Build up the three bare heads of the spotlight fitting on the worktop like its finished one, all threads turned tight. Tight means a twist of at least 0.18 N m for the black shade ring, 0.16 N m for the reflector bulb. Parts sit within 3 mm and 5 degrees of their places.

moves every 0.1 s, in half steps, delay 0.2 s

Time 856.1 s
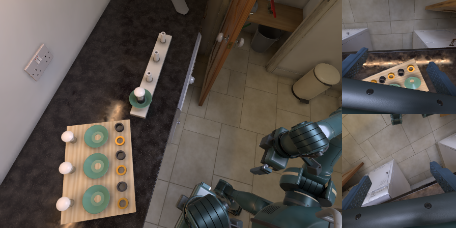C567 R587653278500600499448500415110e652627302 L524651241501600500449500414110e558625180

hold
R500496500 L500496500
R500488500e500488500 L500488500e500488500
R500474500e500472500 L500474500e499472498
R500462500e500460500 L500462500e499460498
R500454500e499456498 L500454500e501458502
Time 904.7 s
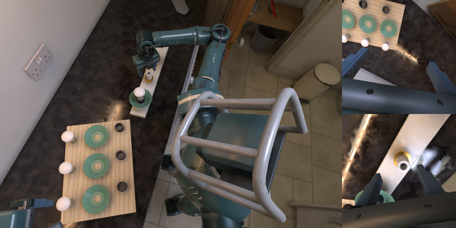C567 R485697385500600500585500553066e559646399 L449611230501600500513500401110e512585203

R419518401497474499500
R421518402498474501507
R422520399498474501500
R422518399498474501507
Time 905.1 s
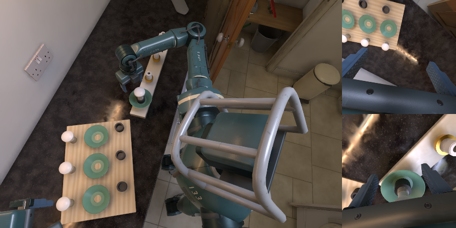C567 R469699366501600500573500568080e534649402 L449611230501600500513500401110e513584203

R424518398498474501500
R425518395499474503508
R427518394500474500500
R430518397500474500506
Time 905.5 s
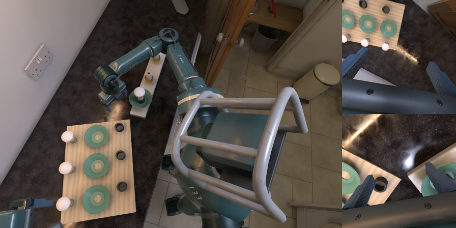C567 R454702347501600500561500580094e507654396 L449611230501600500513500401110e513584203

R432520400498474501500
R439522405498476501500
R457526434499484503500
R479530466501492502500
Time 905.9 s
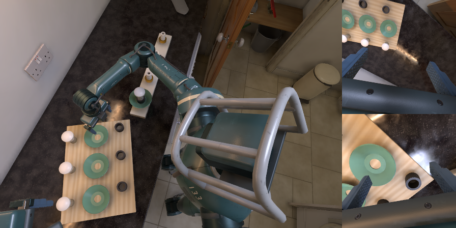C567 R437706323501600500542500591108e484659381 L449611230501600500513500401110e513584203

R492522489e493502492
R496508497498498501500
hold
hold
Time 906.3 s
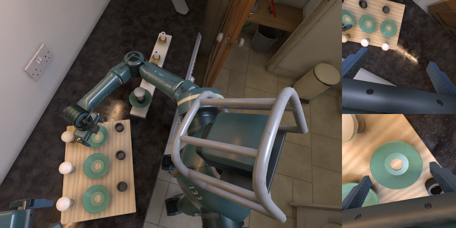C567 R431711313501600501535499594108e477661372 L449611230501600500513500401110e513585203

R502516495
R501530490
R501534493
R499526498
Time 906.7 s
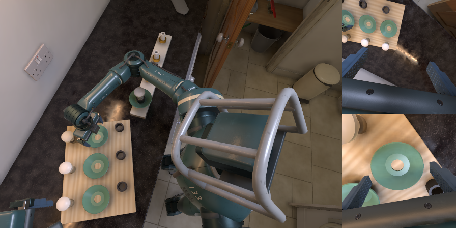C567 R431712313500600500534500594108e477661372 L449611230501600500513500401110e512585203

R500520500
R500518500
R501514502
hold
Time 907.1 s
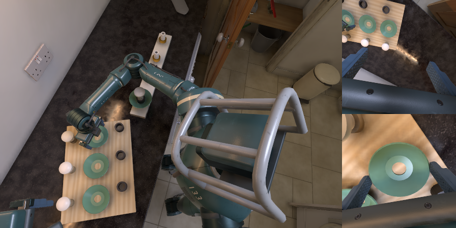C567 R431718312500600500534500594109e477664372 L449611230501600500513500401110e512585203

hold
R500502500500500500496
hold
hold
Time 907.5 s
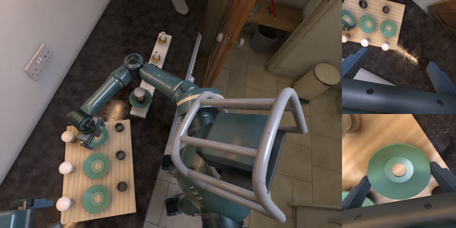C567 R431720312500600500534500594109e477664372 L449611230501600500513500401110e512585203

hold
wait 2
R501480502
R503454505500502500500
R510424522500508500500
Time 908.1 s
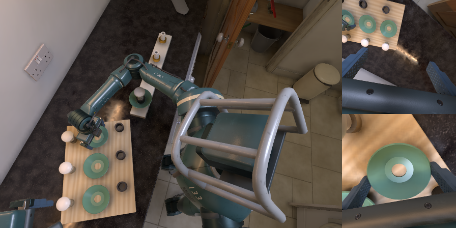C567 R431719312500600500534500594108e477664372 L449611230501600500513500401110e512585203

R520410541500514500500
R532420567500520500500
R544442590502526499500
R552468604502532499500
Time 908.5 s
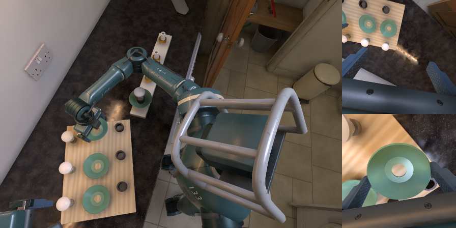C567 R433706316500600500539501592108e479659376 L449611230501600500513500401110e512585203

R555484609500534500500
R556494611499534498500
R556496611502534499500
R556496611502534499500
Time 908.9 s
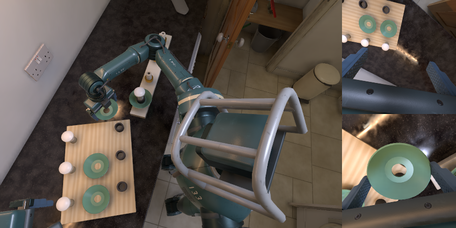C567 R445698340499600500561501579108e496655390 L449611230501600500513500401110e512585203

R556496611502532499500
R557496613502534499500
R557498610502534499500
R557496610500534500500e599486510
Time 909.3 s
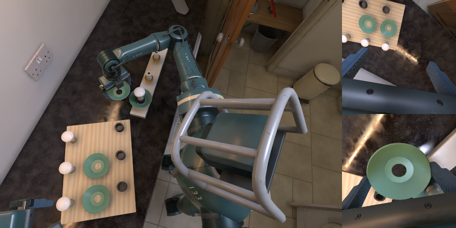C567 R457697363500600500579500562108e519652400 L449611230501600500513500401110e512585203

R556496611500532500500e592490502
R556496611502532499500e580494497
R557496610502534499500
R558496612502534499500
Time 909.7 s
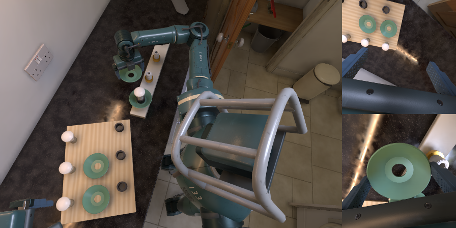C567 R469697387500600499591501541108e540649402 L449611230501600500513500401110e512585203

R557496608502534499500
R557496608502534499500e541498491
R557496608500534500500
R557496610500534500500
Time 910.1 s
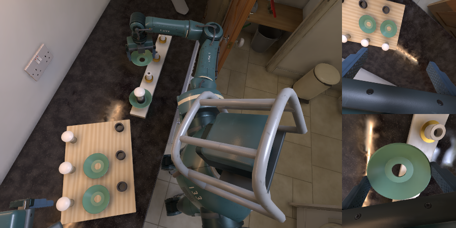C567 R481696410500600500599500516108e554646401 L449611230501600500513500401110e512585204

R557496608502532499500
R557496608502532499500e502498499
R555496609502534499500e490506503
R553496606502534499500
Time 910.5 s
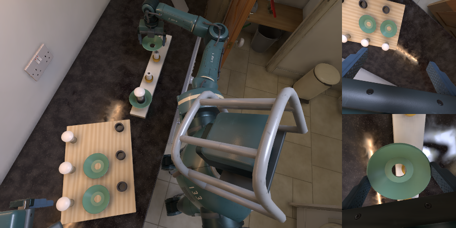C567 R493696433500600499600500492108e559646399 L449611230501600500513500401110e512585203

R550498596502530499500
R535508568502520499500
R519516540502512499500
R505512518
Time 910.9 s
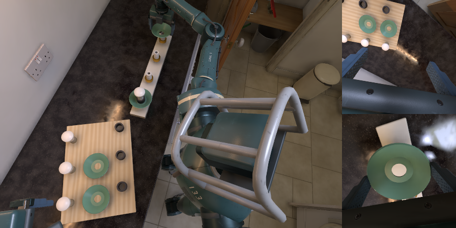C567 R504695455500600499595500469108e555646400 L449611230501600500513500401110e513585203

R500504504
hold
hold
R498504496
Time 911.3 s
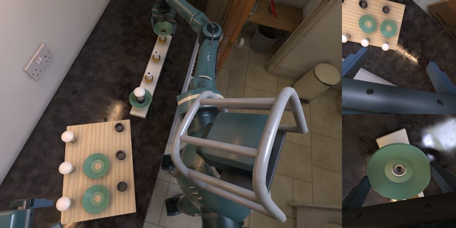C567 R505698458500600500594500466108e553646401 L449611230501600500513500401110e513585203

R495508496
R495510496
R497510499
R500512500
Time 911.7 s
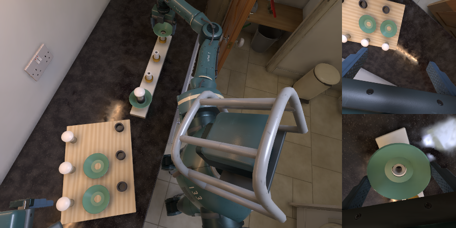C567 R505698458501600500594499466108e553646401 L449611230501600500513500401110e513585203

R500512500
hold
R500502500
hold
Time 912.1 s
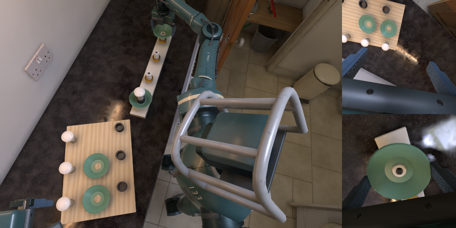C567 R505701457500600500594499466108e553647401 L449611230501600500513500401110e513585203

hold
R502518499
R502534499
R500538500
R500532500
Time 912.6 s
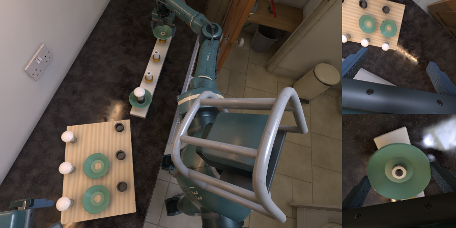C567 R505703457500600500594500466108e553647401 L449611230501600500513500401110e513585203

R500518500
hold
hold
R500502500500500500510
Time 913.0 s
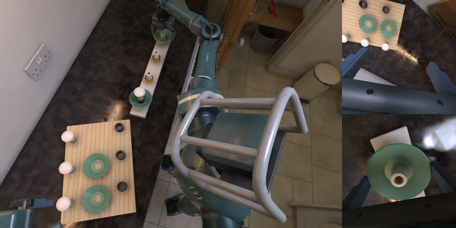C567 R505709457500600500594500465108e553648401 L449611230501600500513500401110e513585203

hold
hold
hold
hold
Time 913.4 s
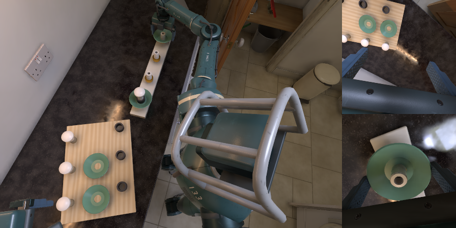C567 R505709457500600500594500465110e554648401 L449611230501600500513500401110e513585203

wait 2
R500488500e504504498
R500474500e504502498
R500460500e502500499
R498450496e500494500
R489430479500496500500
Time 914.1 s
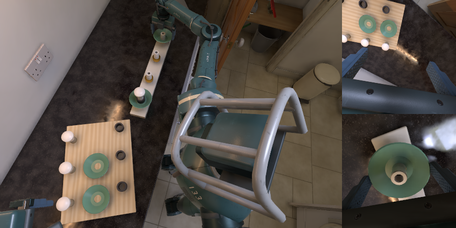C567 R505708457500600500594500466110e554648401 L449611230501600500513500401110e512585203

R479416457500490500500
R467434427500484500500
R456460403500478500500
R451484393500474500500
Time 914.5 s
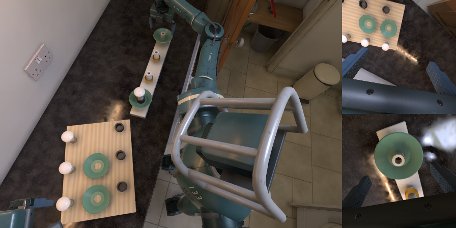C567 R503693453500600500595500469110e555646400 L449611230501600500513500401110e513585203

R450494386498474501500e510504497
R449500385498474501500e502510499 Le498504501
R450500384498474501500e489506504
R449500382498474501500e481504506
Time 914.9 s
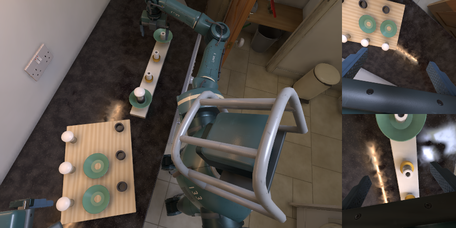C567 R493687431500600501599500486110e560645399 L449611230501600500513500401110e512585204

R449500382497474499500e466506509
R449500382497474499500e460504510
R449500382498474501500e449510512
R451500381498474501500
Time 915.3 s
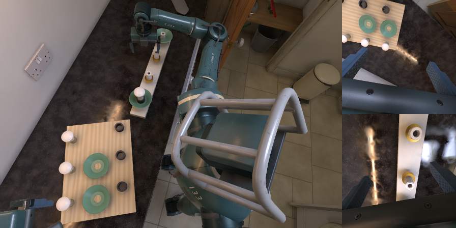C567 R484686410500600501600500503110e556646400 L449611230501600500513500401110e512585203

R451498381498474501500
R453498380497474499500
R453498380496474500500
R454498382496474500500
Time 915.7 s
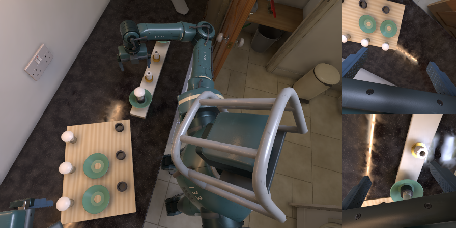C567 R473686382500600501597500524110e543648402 L449611230501600500513500401110e512585203

R455498383498474501500
R454498382498474501500
R455498383498474501500
R457498382498474501500e382510450
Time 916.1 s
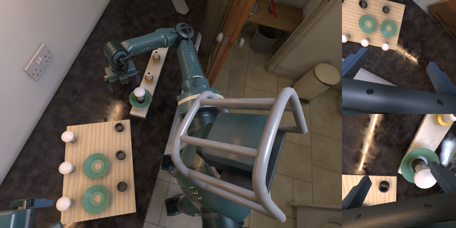C567 R463685357500600500591500542110e521650401 L449611230501600500513500401110e512585203

R457498380498474501500e388506440
R458496382499474498500e392496431
R458496382499474498500e403484425
R458498382498474501500e416470421 Le503494496
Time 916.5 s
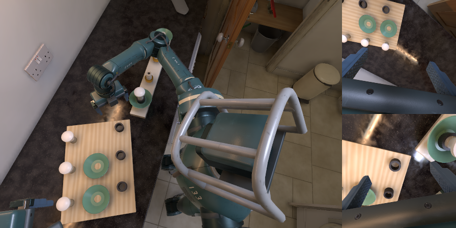C567 R454684332500600500581500559110e496653390 L449611230501600500513500401110e512585203

R459500383498474501500e425476416
R462504389498474501500e432486409
R462512393498476501500 Le499504503
R465526403498478501500
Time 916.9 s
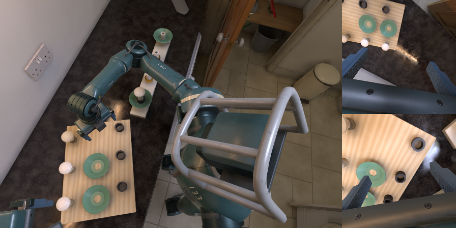C567 R446684307501600500568499573110e476649373 L449611230501600500513500401110e513584203

R471540413498480501500
R477558433498484501500
R482570450498490501500
R491576471498494501500
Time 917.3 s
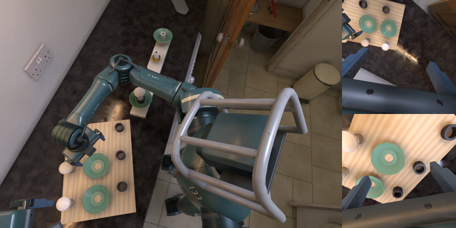C567 R438688286500600500555500583110e466649355 L449611230501600500513500401110e512585203

R497576486
R499564494501498502500
R499550498
R500526500
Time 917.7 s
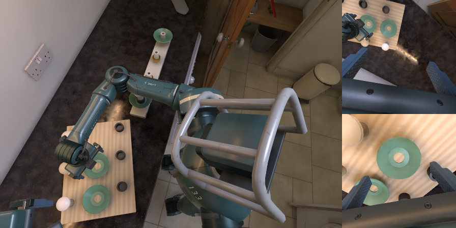C567 R436704279500600500550500586110e464656348 L449611230501600500513500401110e512585203

hold
hold
hold
R499518503
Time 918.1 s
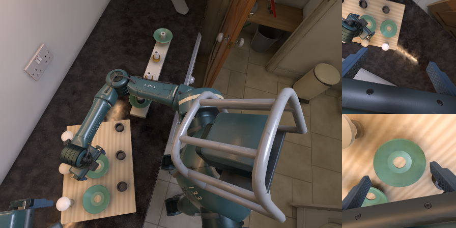C567 R436711278500600500550500587110e464659348 L449611230501600500513500401110e512585203

R498536505
R498538505
R500528500
R500522500
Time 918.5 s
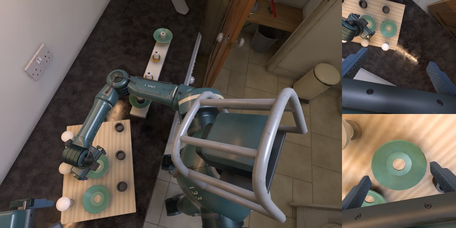C567 R436714279500600500550500587110e464661348 L449611230501600500513500401110e512585203

R500518500
R500510500
hold
hold
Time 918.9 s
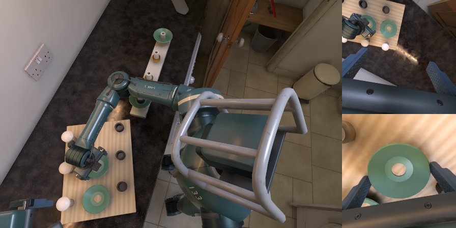C567 R435719279500600500550500587110e464663349 L449611230501600500513500401110e512585203

R500500500500500500495
hold
hold
hold
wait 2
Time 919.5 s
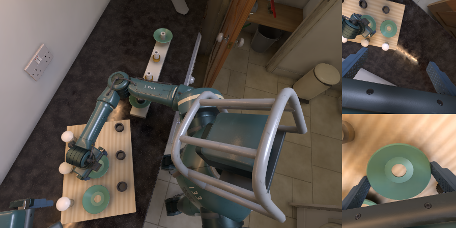C567 R435720279500600500550500587109e464663348 L449611230501600500513500401110e512585203

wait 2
R500478500
R502450504
R502416512500502500500
R506396524499504498500
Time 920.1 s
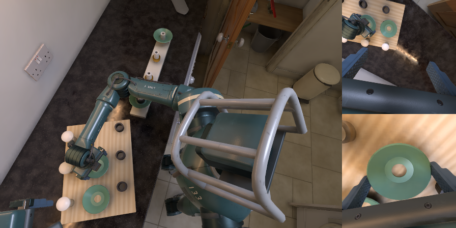C567 R435717279500600500550500587108e464663349 L449611230501600500513500401110e512585203

R514390542500508500500
R520398562500512500500
R527414583500514500500
R533434598500516500500
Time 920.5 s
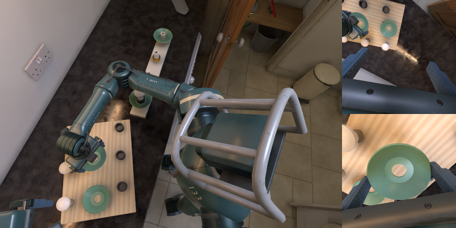C567 R438695286499600500554500584108e465654354 L449611230501600500513500401110e512585203

R537454610502518499500
R541472617501520497500
R544486619501520497500
R545494621502520499500
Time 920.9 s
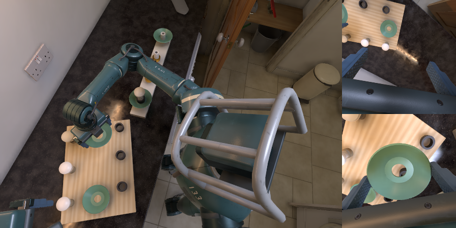C567 R444683304499600500562501578108e475648370 L449611230501600500513500401110e512585203

R546496623502520499500
R546496623502522499500
R548498622502520499500
R550498621502520499500
